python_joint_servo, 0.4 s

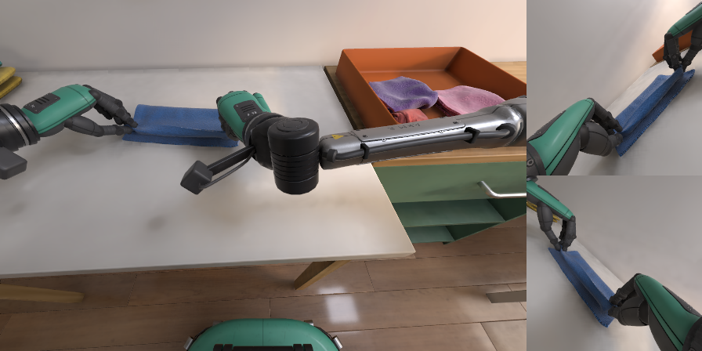R joints 116 34 -100 128 17 -66 90, 545 65 830, 48 23 -84, 75 38 54, 0, tips 13 44 124, 22 52 126, 2 51 126, -12 47 122, -27 49 109. L joints -11 72 33 126 84 -28 -6, 565 287 831, 48 -26 -84, -74 39 -55, 0, tips 16 -39 124, 22 -53 126, 4 -51 126, -13 -47 122, -28 -49 109. Torso joints 81. Base. Head 0 32. Camera 246 0 1086, 59 0 -80, 0 -100 0
right.servo_j([2.029, 0.590, -1.744, 2.236, 0.303, -1.156, 1.562])
right.gripper.move(0.000)
right.move_thumb(0.013, 0.044, 0.124)
right.move_index(0.022, 0.052, 0.126)
right.move_middle(0.002, 0.051, 0.126)
right.move_ring(-0.012, 0.047, 0.122)
right.move_little(-0.027, 0.049, 0.109)
left.servo_j([-0.189, 1.255, 0.583, 2.197, 1.462, -0.496, -0.109])
left.gripper.move(0.000)
left.move_thumb(0.016, -0.039, 0.124)
left.move_index(0.022, -0.053, 0.126)
left.move_middle(0.004, -0.051, 0.126)
left.move_ring(-0.013, -0.047, 0.122)
left.move_little(-0.028, -0.049, 0.109)
torso.move(0.081)
base.move(0.000, 0.000, 0.000)
head.move(-0.001, 0.559)

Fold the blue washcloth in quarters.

right.servo_j([2.023, 0.590, -1.747, 2.237, 0.292, -1.157, 1.567])
right.move_thumb(0.019, 0.080, 0.105)
right.move_index(0.019, 0.030, 0.115)
right.move_middle(0.005, 0.040, 0.120)
left.servo_j([-0.192, 1.248, 0.582, 2.197, 1.463, -0.491, -0.121])
left.move_thumb(0.020, -0.073, 0.106)
left.move_index(0.019, -0.032, 0.116)
left.move_middle(0.005, -0.041, 0.120)
left.move_ring(-0.013, -0.048, 0.122)
